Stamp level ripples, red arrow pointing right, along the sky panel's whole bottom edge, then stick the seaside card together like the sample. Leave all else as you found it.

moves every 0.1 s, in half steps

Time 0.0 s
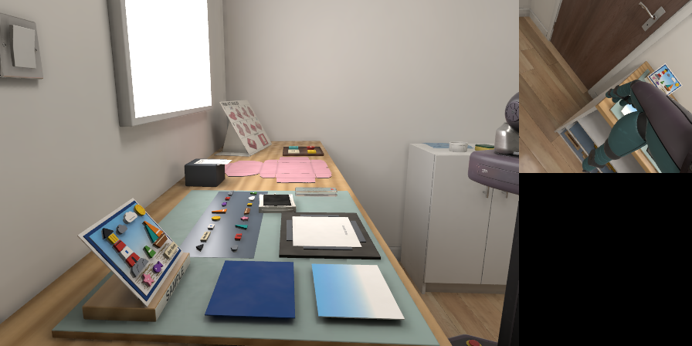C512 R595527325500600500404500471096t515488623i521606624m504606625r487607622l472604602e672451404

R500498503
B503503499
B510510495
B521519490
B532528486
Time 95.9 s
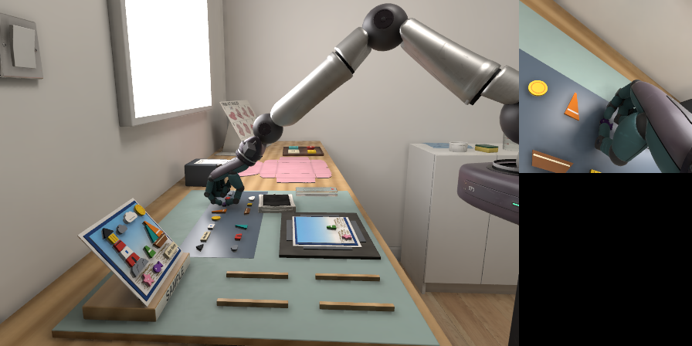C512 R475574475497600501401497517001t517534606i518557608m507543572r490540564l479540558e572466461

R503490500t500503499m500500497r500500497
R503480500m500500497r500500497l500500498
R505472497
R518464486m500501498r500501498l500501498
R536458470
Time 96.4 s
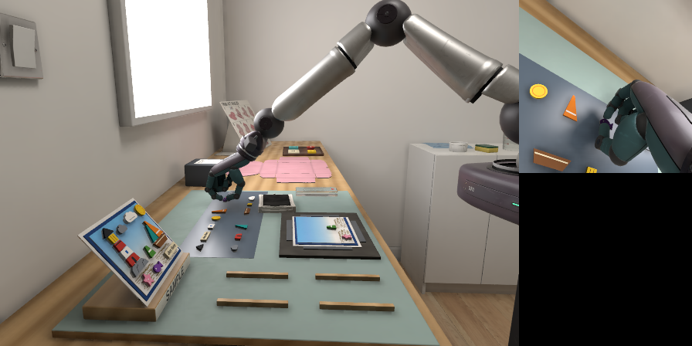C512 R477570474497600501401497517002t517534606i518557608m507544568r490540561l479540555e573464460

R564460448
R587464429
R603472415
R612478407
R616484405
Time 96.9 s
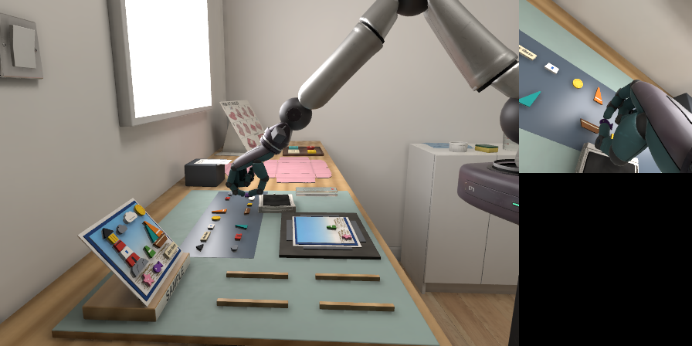C512 R491564462497600501401497517002t517534606i518557608m507544568r490541560l479541554e581450450

R617488404500498500500
R618492405
R616496405
R616498405
R616502405
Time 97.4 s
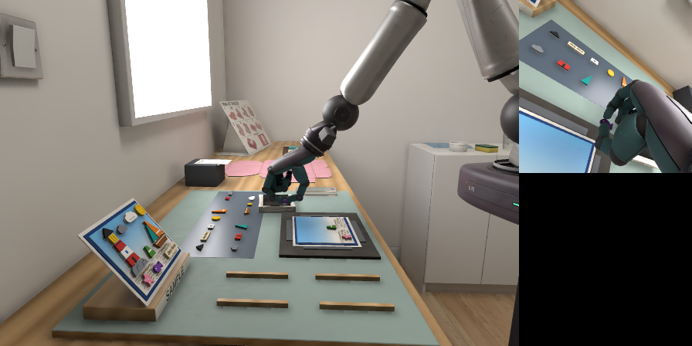C512 R515563442497600501401496516002t517534606i518557608m507544568r490541560l479541554e591439434

R617504407
R617508407
R611514412498498499500
R603520418
R581526436
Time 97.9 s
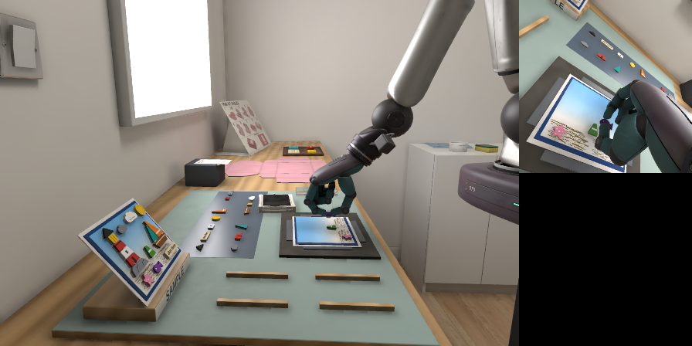C512 R536565424497600500401497515002t517534606i518557608m507544568r490541560l479541554e599433419

R559528455
R535522474
hold
hold
hold
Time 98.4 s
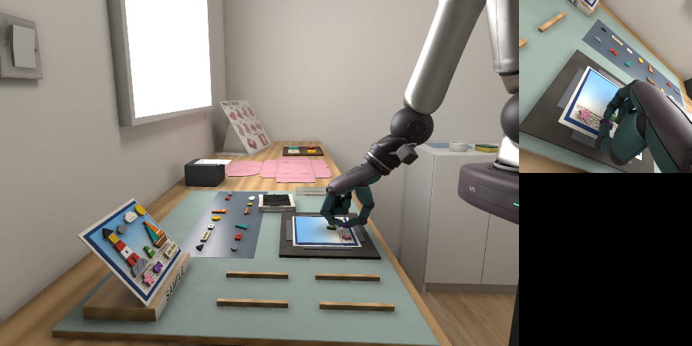C512 R542568419497600500401497515002t517534606i518557608m507544568r490541560l479541554e598434415

hold
hold
hold
R500500503
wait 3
R500502503500504500500
R500506503500506500500
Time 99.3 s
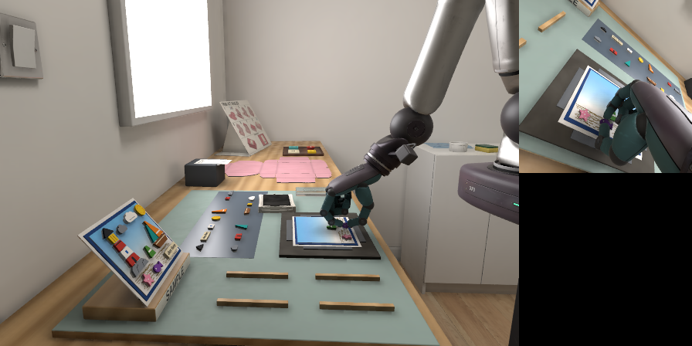C512 R542569420497600500401497516002t517534606i518557608m507544568r490541560l479541554e598434415

R500510503500506500500
R502512501
R502512501
Rt500502499
R502504501t500501500i500499500
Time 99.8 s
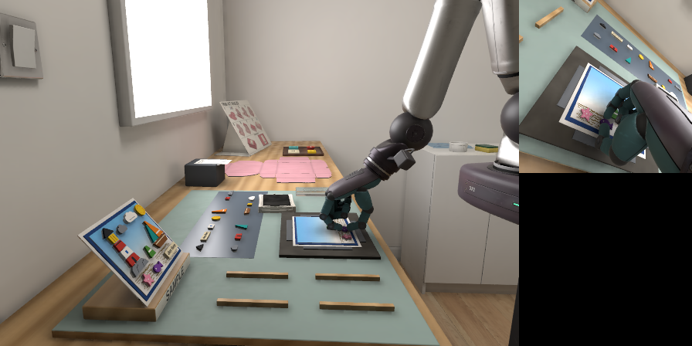C512 R542571420497600500402497518002t517534606i518557608m507544568r490541560l479541554e595435414

Rt500499500i500501500
Rt500497501i500503500
Rt500497500
Rt500499500i499504500m500500502r500500502l500500502
Rt500501499m500499505l500498503
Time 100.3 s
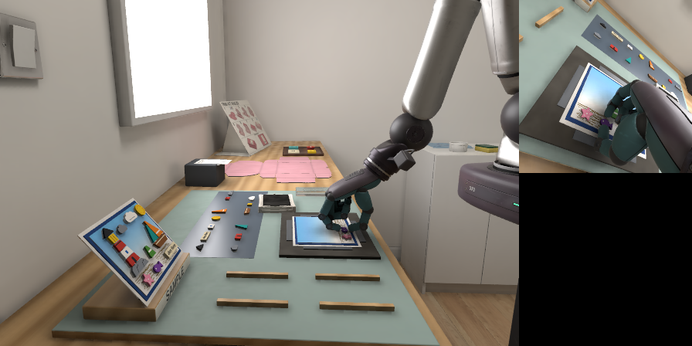C512 R542571420497600500402497518006t517531607i518560608m507544568r490541561l479541555e595436414

R502490501499500492500
R503482502498500483500t500501500r500500502l501499503
R518480504496500476500m500500502r500499503
R533490506495500473500r500500502
R535506504r500500502l500500501
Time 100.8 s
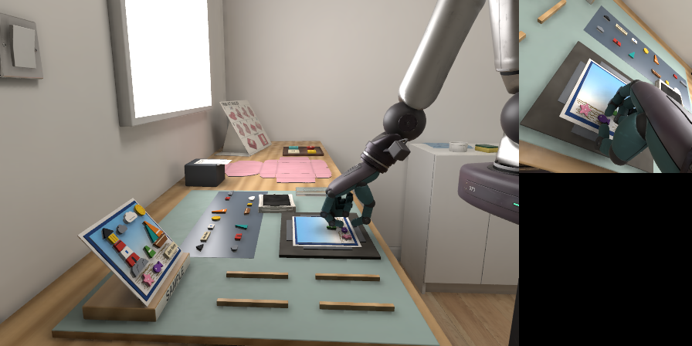C512 R545569420509600498402509518005t517533607i518562608m507543573r490540565l479539559e600433414

R525518504497500488500
R513520503
hold
R507510501
hold
Ri499501503
hold
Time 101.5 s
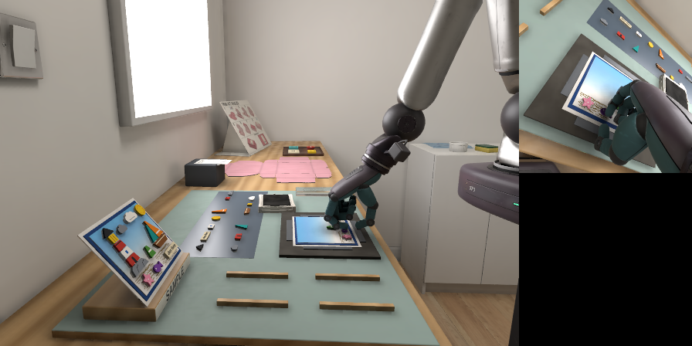C512 R546571420512599497402512518004t517533607i518561606m507543574r490540566l479539559e599434416

R507506501
R507494501i499501504
R503482502t500495501i499507504
R479470514500500500500i499508503
R446462526500500503500i499507501
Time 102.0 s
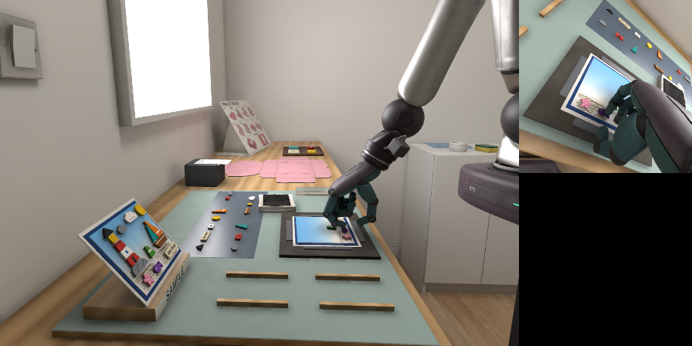C512 R545568421512599498402513518012t517529607i517567610m507543574r490540566l479539559e601433415

R412462540501500506500t500498499i500501498
R390470548502500507500i500498498
R380480555501498508500
R374486556501498508500
R374490556501498508500
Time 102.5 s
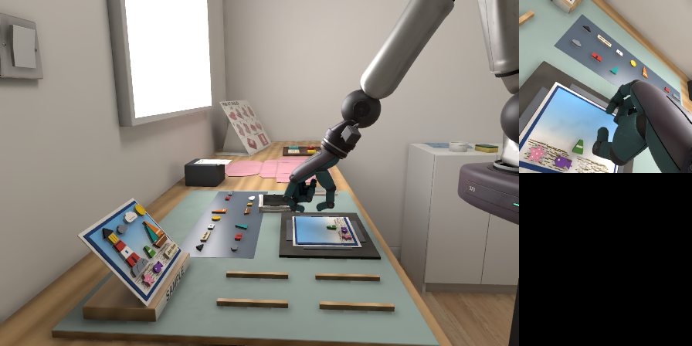C512 R526563429509600498402509517013t517527606i517566608m507543574r490540566l479539559e596435421

R374494556503500510500
R376496557503500510500
R376500557503498510500
R376502557500498510500
R374504556500498510500
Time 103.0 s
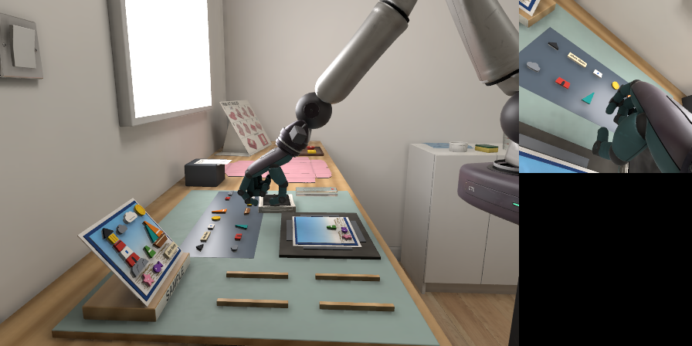C512 R499563441503600499401503516013t517527606i517566608m507543574r490540566l479539559e583442429

R374506556500500510500
R379510553503500510500
R396516548
R417520537502500507500
R447514525
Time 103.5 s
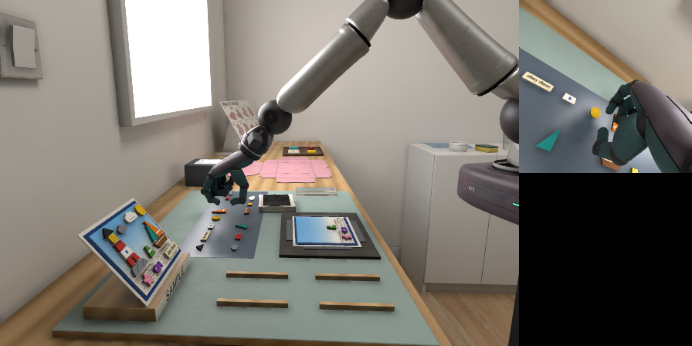C512 R478566450498600500401498516013t517527606i517566608m507543574r490540566l479539559e571454436

hold
R491502505
hold
hold
hold
R495514491
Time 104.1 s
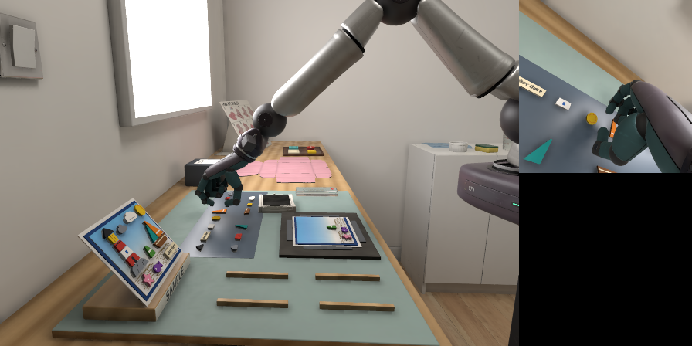C512 R476567451497600501401497516013t517527606i517566608m507543574r490540566l479539559e569456438

R486528482
R485536480
R488534486
R497524495
R501516498
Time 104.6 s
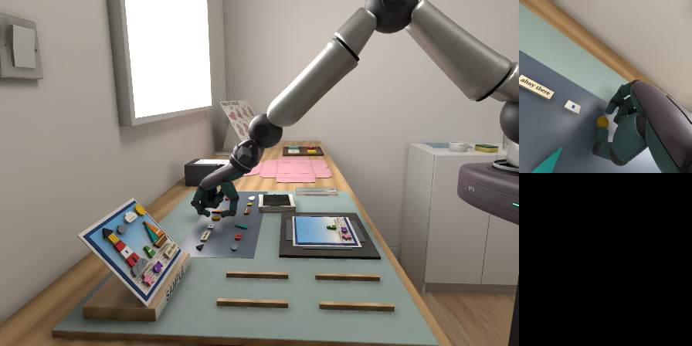C512 R473572449497600501401497516013t517527606i517566608m507543574r490540566l479539559e566460436

hold
R501504498
hold
Rt500505500i501494500
hold
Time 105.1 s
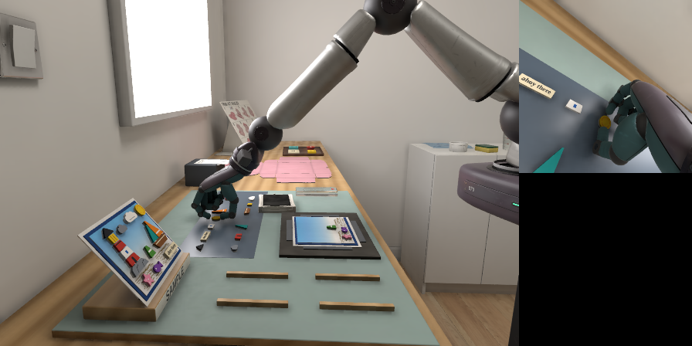C512 R473574449497600501401497516009t517529606i518564608m507543574r490540566l479539559e565461436

Ri501494500
Rt500498500
Rt500500499i500497498
Rt500501499m500500497r500500497l500500498
Rt500503499i500497498
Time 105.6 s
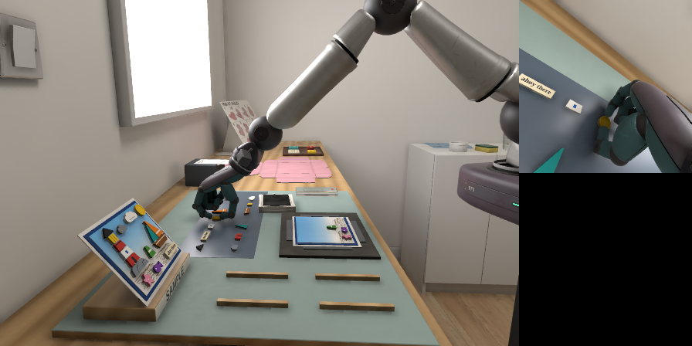C512 R473574449497600501401497516008t517529607i518561608m507543572r490540564l479539558e565461436

R503494500m500500497r500500497l501500497
R502490501m500500497r500500497
R502480501l501501498
R504472501m500500498r500501498
R520460498
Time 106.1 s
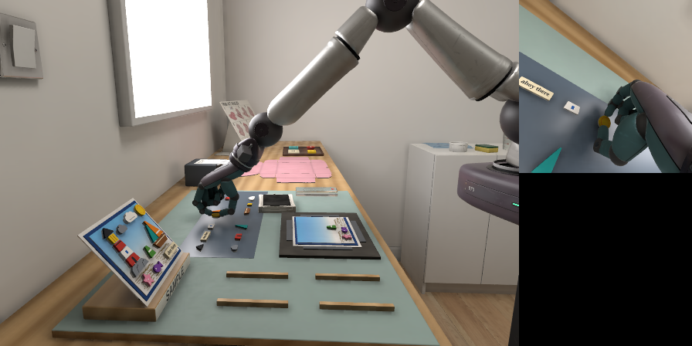C512 R473572449497600501401497516007t517530607i518561608m507543568r491540561l479540555e566460436

R541454494m500501499l500501499
R576454488500498500500
R606460485
R630470480
R643480478
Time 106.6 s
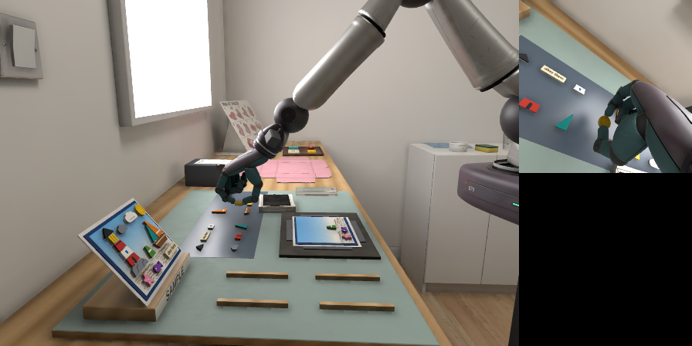C512 R490563446497600501401497516008t517530607i518561608m507544567r491541560l479541554e577449435

R647492476
R647500478
R640512478
R629520482
R601528485
